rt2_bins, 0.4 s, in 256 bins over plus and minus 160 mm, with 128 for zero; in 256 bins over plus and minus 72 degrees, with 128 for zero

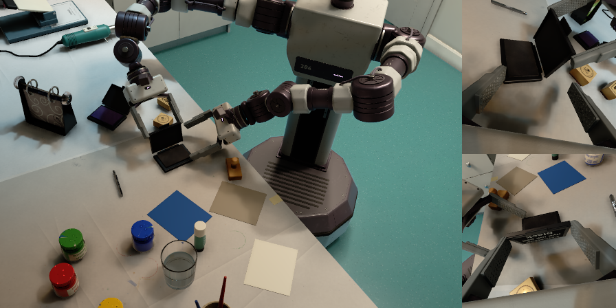R 520 -369 836, 45 66 -60, 83 -56 1, 97. L 493 -292 792, 38 -76 -53, -84 -52 13, 104. Camera 1373 65 1755, -66 -18 -73, -33 94 7

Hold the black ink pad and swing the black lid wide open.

0 121 118 122 128 128 128 24 128 128 128 128 128 128 0
